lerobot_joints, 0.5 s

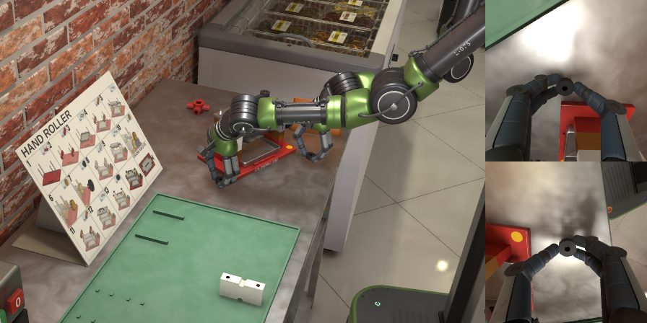R joints -35 -1 92 -36 -72 -114, 455 -37 874, 1 0 -100, -90 43 -1, 19, tips 0 -18 145, 12 18 146, -12 17 146. L joints -4 30 49 31 -49 128, 686 136 872, 0 -1 -100, 76 -65 1, 19, tips 0 19 145, 12 -17 146, -12 -18 146. Torso joints 762. Base. Camera 531 1581 1859, 6 -84 -54, -99 -11 7
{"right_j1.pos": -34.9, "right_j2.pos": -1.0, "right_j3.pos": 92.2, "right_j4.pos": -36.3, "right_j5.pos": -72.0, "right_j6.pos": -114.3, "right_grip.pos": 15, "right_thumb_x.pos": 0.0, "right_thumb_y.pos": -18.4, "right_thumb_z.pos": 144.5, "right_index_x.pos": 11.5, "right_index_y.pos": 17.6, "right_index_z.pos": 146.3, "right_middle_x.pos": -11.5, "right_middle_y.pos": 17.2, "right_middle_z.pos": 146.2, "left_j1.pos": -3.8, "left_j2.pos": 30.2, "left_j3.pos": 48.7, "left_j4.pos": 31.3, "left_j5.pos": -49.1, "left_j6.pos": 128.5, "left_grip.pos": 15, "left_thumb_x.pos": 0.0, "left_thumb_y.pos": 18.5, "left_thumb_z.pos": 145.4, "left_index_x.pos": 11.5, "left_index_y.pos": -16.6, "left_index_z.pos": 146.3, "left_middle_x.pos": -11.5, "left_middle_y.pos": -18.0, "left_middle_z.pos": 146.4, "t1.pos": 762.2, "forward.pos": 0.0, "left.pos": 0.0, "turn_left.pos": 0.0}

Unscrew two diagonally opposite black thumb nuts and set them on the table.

{"right_j1.pos": -34.9, "right_j2.pos": -0.4, "right_j3.pos": 89.5, "right_j4.pos": -36.3, "right_j5.pos": -70.6, "right_j6.pos": -113.3, "right_grip.pos": 3, "right_thumb_x.pos": 0.0, "right_thumb_y.pos": -8.0, "right_thumb_z.pos": 140.1, "right_index_x.pos": 11.5, "right_index_y.pos": 7.7, "right_index_z.pos": 143.2, "right_middle_x.pos": -11.5, "right_middle_y.pos": 8.5, "right_middle_z.pos": 143.3, "left_j1.pos": -4.1, "left_j2.pos": 31.1, "left_j3.pos": 45.4, "left_j4.pos": 31.2, "left_j5.pos": -46.8, "left_j6.pos": 128.1, "left_grip.pos": 3, "left_thumb_x.pos": 0.0, "left_thumb_y.pos": 9.9, "left_thumb_z.pos": 142.8, "left_index_x.pos": 11.5, "left_index_y.pos": -11.6, "left_index_z.pos": 145.2, "left_middle_x.pos": -11.5, "left_middle_y.pos": -9.0, "left_middle_z.pos": 143.4, "t1.pos": 762.2, "forward.pos": 0.0, "left.pos": 0.0, "turn_left.pos": 0.0}
